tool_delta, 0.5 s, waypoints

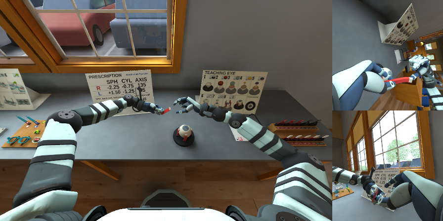R 53 411 377, -92 38 -13, -29 -40 87, 18, tips 13 18 105, 13 61 106, 5 37 62, -8 34 55. L -16 452 387, 76 -17 -63, -55 -69 -48, 0, tips 12 -32 104, 14 -45 105, 5 -37 54, -8 -35 49. Base. Head 0 49. Camera 648, 0 75 66, 100 0 0

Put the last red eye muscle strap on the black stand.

R501504522499495500493t501506499i501494499m500500499r500500500 L500500500500500500501t501493498i501506497m500500500r500500500
